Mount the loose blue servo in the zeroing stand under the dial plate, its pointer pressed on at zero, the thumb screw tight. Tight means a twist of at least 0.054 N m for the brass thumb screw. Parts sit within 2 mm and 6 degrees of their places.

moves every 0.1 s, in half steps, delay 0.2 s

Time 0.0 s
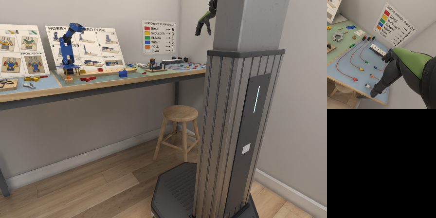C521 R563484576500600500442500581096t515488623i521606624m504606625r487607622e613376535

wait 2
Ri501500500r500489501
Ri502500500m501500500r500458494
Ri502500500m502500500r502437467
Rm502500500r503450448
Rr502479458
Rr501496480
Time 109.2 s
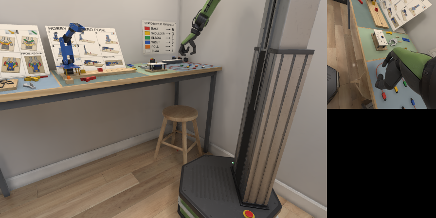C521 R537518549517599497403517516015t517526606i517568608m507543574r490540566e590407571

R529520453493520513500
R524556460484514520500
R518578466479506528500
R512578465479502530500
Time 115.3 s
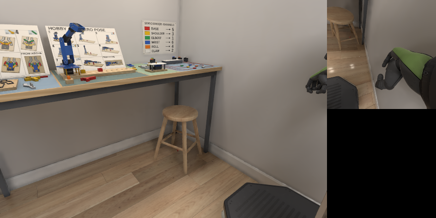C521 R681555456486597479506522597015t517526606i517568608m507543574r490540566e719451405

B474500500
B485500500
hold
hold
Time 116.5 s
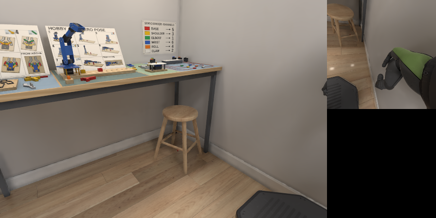C521 R689555445486597479505522597015t517526606i517568608m507543574r490540566e729451391

B500500535
B500500517
hold
hold
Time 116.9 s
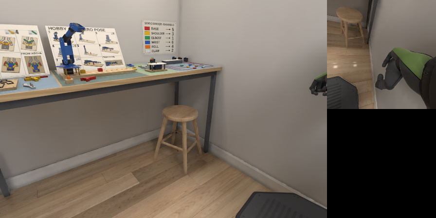C521 R679555450489597477494522597015t517526606i517568608m507543574r490540566e726451401

hold
hold
R498502504
R485508523506496503500
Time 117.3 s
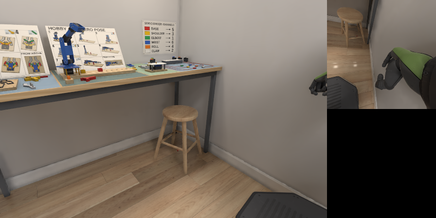C521 R680555450489597477494522597015t517526606i517568608m507543574r490540566e726451401

R470516543511490507500
R453524570518486510500
R439526589524482514500
R429522600529480513500
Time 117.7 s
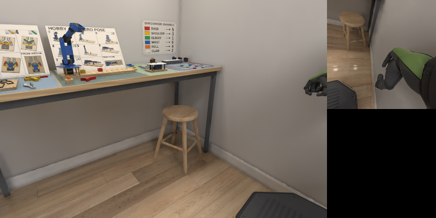C521 R676558456486597482489517598015t517526606i517568608m507543574r490540566e723454402

R426518599530480512500
R421512598530482512500
R420506596530482512500
R419498594531484509500
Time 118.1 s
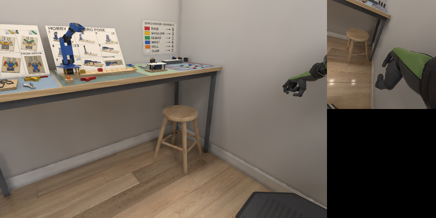C521 R661562476478598499475495597015t517526606i517568608m507543574r490540566e712465409

R418492593533484508500
R416484589533484508500
R415478588533486508500
R414472583533488508500
